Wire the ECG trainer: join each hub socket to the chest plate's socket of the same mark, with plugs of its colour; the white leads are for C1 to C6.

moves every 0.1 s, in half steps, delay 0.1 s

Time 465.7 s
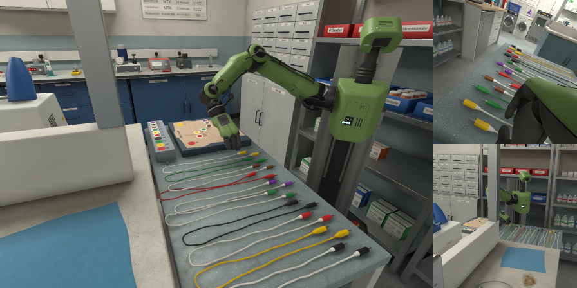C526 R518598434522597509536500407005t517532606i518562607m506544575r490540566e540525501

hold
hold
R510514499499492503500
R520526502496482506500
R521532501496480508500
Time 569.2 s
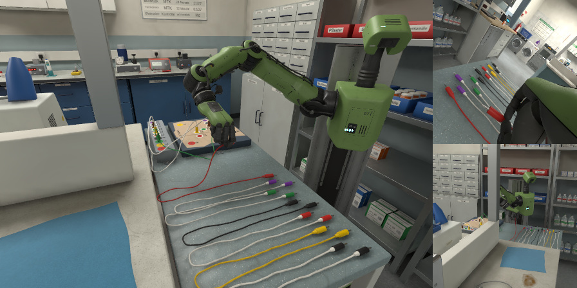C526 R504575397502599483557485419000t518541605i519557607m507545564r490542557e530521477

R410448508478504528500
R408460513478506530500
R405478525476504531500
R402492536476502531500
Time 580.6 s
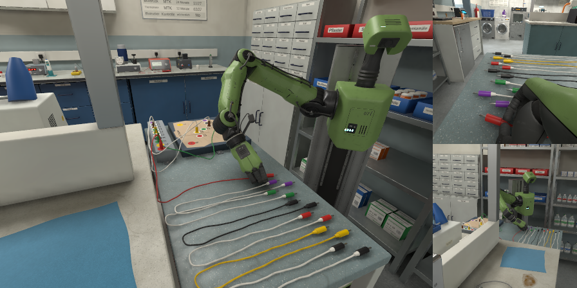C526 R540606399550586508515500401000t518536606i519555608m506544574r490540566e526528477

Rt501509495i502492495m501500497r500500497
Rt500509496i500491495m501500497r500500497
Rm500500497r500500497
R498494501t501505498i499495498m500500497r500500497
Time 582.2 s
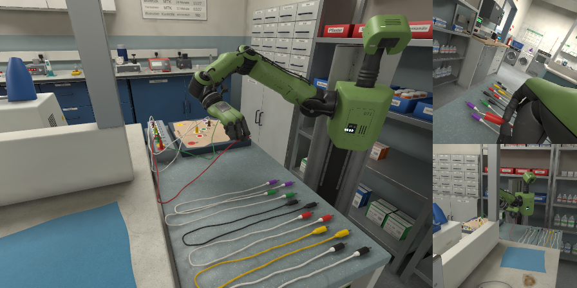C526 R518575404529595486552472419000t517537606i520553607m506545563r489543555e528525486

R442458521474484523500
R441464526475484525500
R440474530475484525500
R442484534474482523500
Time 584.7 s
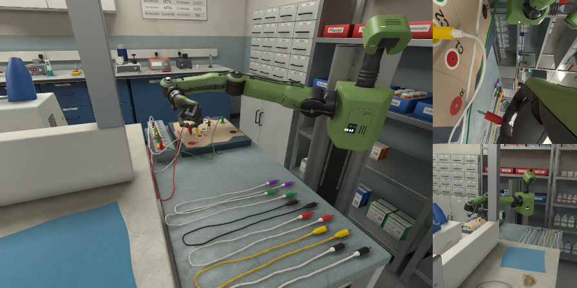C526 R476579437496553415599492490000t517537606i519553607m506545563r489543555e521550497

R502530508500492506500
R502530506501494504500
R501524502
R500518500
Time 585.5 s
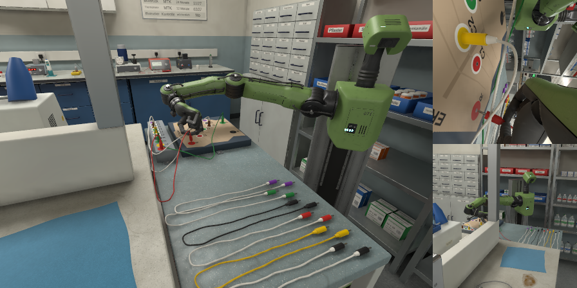C526 R477587439498553415600496494000t517537606i519553607m506545563r489543555e521553497

hold
R500504500
Rt501507497
R501504502i501493497
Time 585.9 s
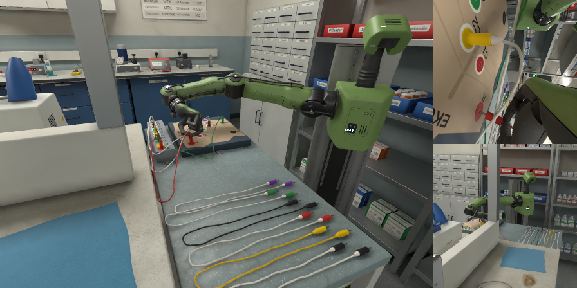C526 R477588439497553415600496494000t517537606i519553607m506545563r489543555e521553497

R500502506t502508496i502492496
R500502513500498500500t502510495i502490495
R499502515500496500500t503512494i502489493
R499504517t503513493i501487491
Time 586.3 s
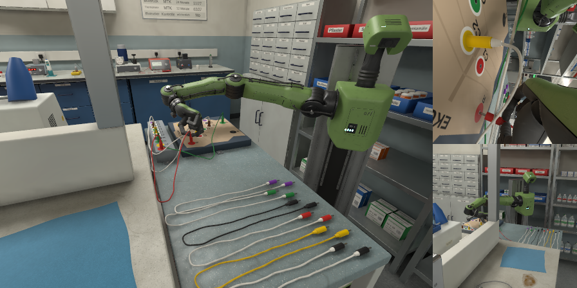C526 R477588440498553415600496495000t517538606i521553608m506545563r489543555e520553497

R499506517t503514492i502486491
R500504513500498500500i503486491
hold
hold
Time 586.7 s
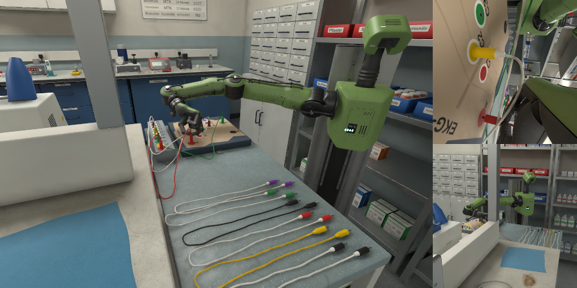C526 R477588443500553415600496497000t516538606i519554609m506545563r489543555e520554497

hold
Rt503513493i503487492
Rt502510495i502489494
Rt502507497i502493496
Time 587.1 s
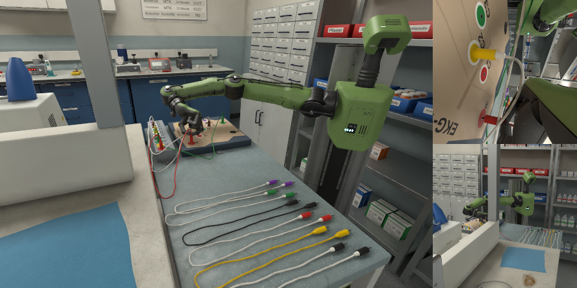C526 R477588443500553415600496497000t516538606i519553609m506545563r489543555e520554497

R500500500
R500504500t502510495i501490493
R498510501500502500500t502511494i501488492
R498516501t502512493i501487491
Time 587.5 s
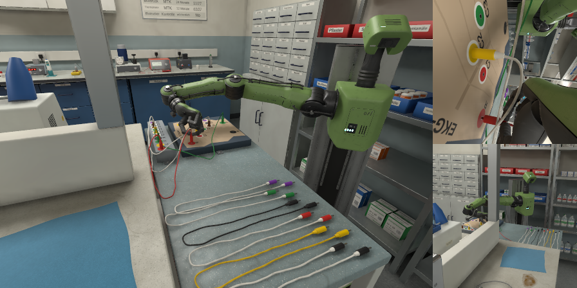C526 R477588443500553415600496497000t517538606i521554609m506545563r489543555e520554497

R496520501500502500500t502513492i501486490
R496520499500502500500t503515492i503485490
hold
R496512501
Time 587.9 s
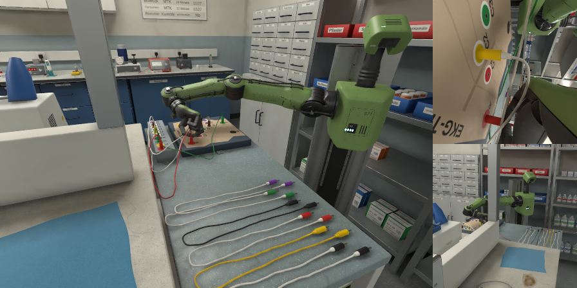C526 R477590443499553415600496496000t516538606i519554609m506545563r489543555e520555497

R496512501
hold
R498508501t503512493i502487491m500500501r500500501
R499502503499498498500t503505496i501495495m500499505r501498505
R501500502t502497499i499505498m500499509r501499505
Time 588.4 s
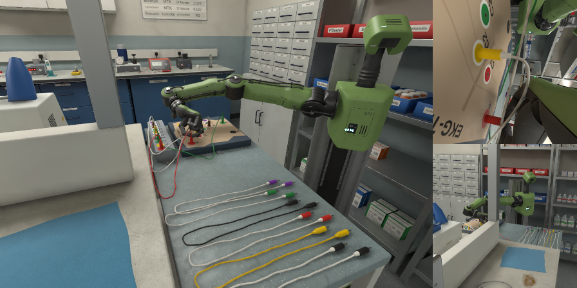C526 R477590443499553415600496496000t516538606i520554609m506545564r489543556e520555497

Rt501494500i499508499m500501507r501498507
R501490510500498500500t501493501i499508500m500500502r500499507
R503474522499496498500t500496501i499504501m500500502
R507462521503500489500
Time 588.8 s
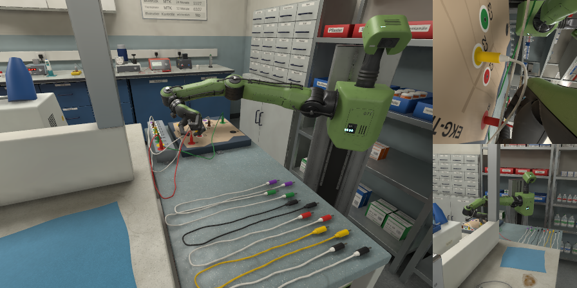C526 R477589444500553415600495497006t518532606i518562607m507544571r490540565e520555497

R513458506506504479500m500500502
R520458485514504479500m500500502
R527460468525498486500
R533464453530496488500
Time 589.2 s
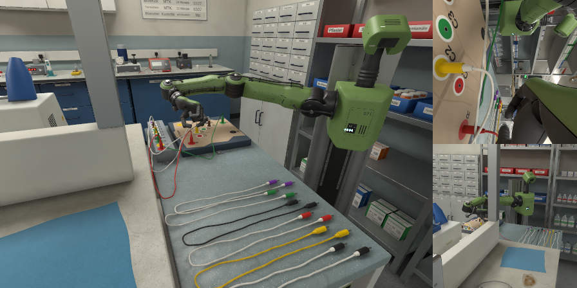C526 R480581445506559419598483495006t517532606i518563608m507544573r490540566e521552498

R536470444529500486500
R536476438529506486500
R538480435529512486500
R540484434530514488500
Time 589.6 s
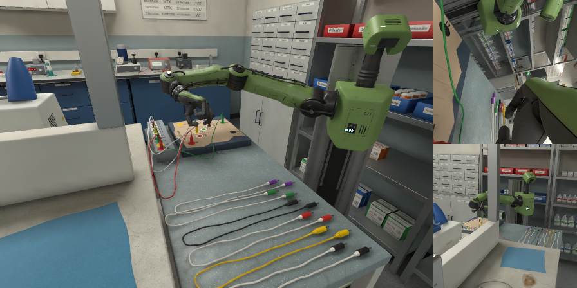C526 R488575433511574434596476489006t517532606i518562608m507544574r490540566e522543493

R540486434529516491500
R538490435527520493500
R537492433525522494500
R538494435524524496500
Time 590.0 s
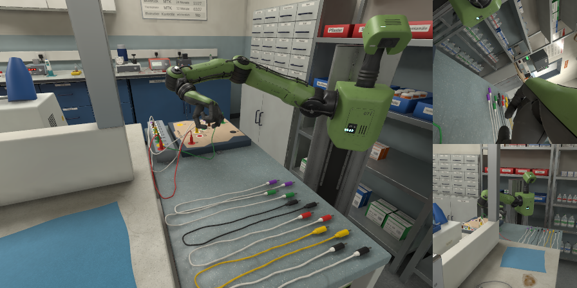C526 R496573420510586450592473471006t517532606i518562608m507544574r490540566e524535489

R536494436523524499500
R528496451517520501500
R515498476508510499500
R503500495
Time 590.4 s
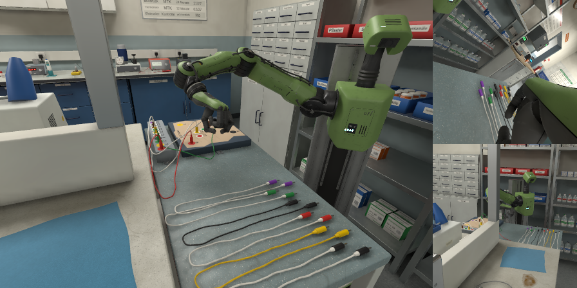C526 R502573409504593463586478454006t517532606i518562608m507544574r490540566e527527485

hold
hold
B500500504
B500500515
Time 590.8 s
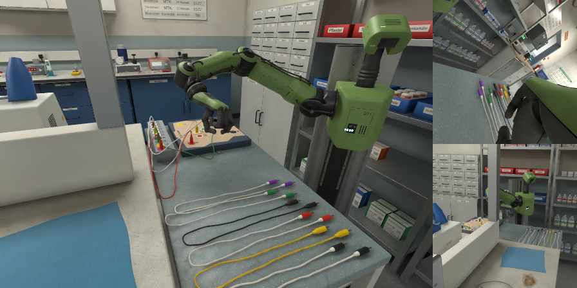C526 R502573408504593463586478454006t517532606i518562608m507544574r490540566e527526485

B500500532
R503502497 B500500548
B500500560
R503500497 B500500568
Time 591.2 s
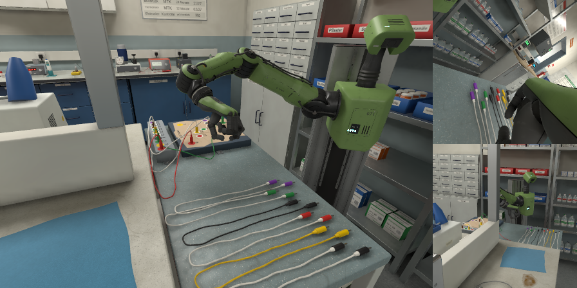C526 R511573394508593463590477463006t517532606i518562608m507544574r490540566e527527475

B500500572
B500500571
B500500564
B500500554
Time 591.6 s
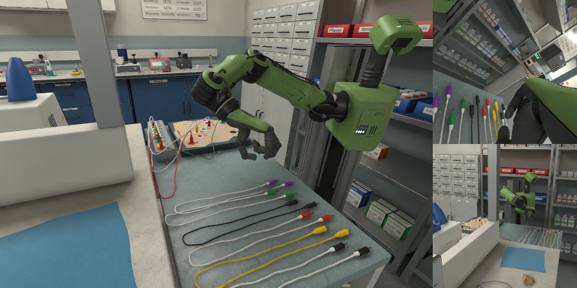C526 R531573367515593466596478482006t517532606i518562608m507544574r490540566e531526451

B500500541
R498498501 B500500525
B502500509
R496500501 B511500500
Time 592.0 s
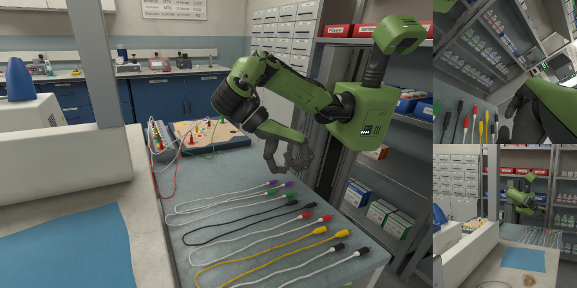C526 R544573355519593468597478493006t517532606i518562608m507544574r490540566e535526436

B525500498
B540500500
B551500501
B558500501
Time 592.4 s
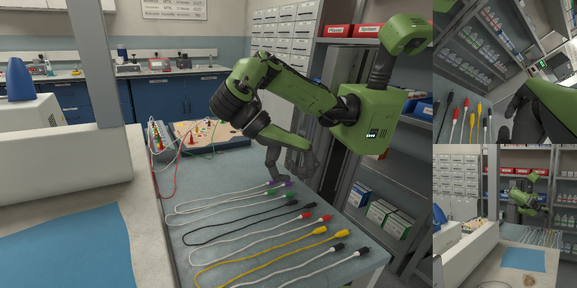C526 R543573344519593467597478492006t517532606i518562608m507544574r490540566e535527427

B559500501
B555500501
B546500500
B533500500
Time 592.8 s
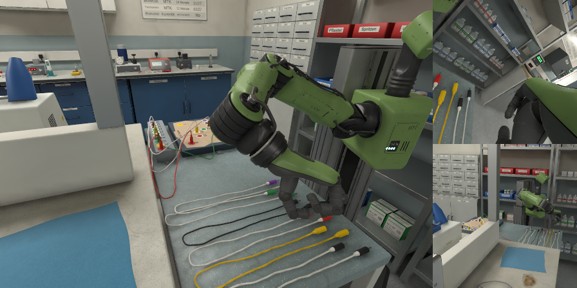C526 R544573320519593468597478492006t517532606i518562608m507544574r490540566e536527403

B517500500
R500496506 B505500496
B499500486
B499500471
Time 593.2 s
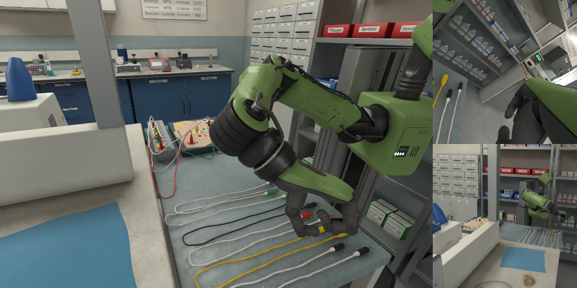C526 R543573314519593468597478492006t517532606i518562608m507544574r490540566e536527393

R497500499 B500500457
B500500445
R498498501 B500500436
R499498503 B500500429
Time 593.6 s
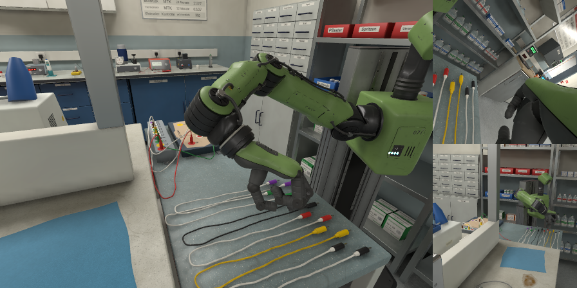C526 R528573329514593465595478479006t517532606i518562608m507544574r490540566e532527407

B500500425
R500500500 B500500423
B500500424
B500500427
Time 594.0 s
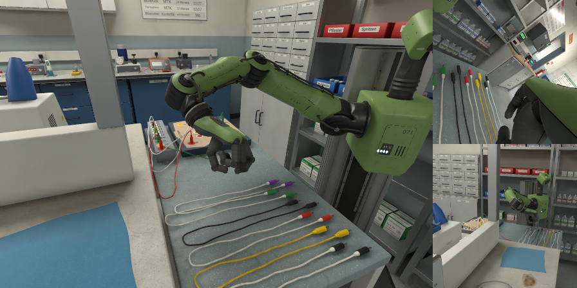C526 R507573359506593463588477459006t517532606i518562608m507544574r490540566e528527433

B500500433
B500500441
B500500452
R501500497 B500500464
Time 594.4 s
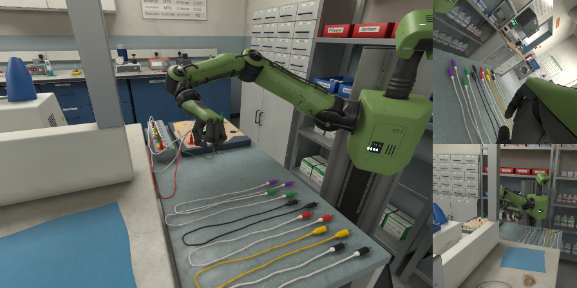C526 R495573387499593462579477443006t517532606i518562608m507544574r490540566e530527457

B500500478
R503500495
hold
hold
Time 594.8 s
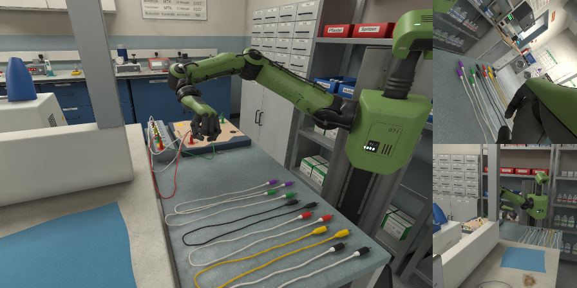C526 R493573395497593462576477439006t517532606i518562608m507544574r490540566e532527466

hold
hold
R523508486510504491500
R548516472519510481500
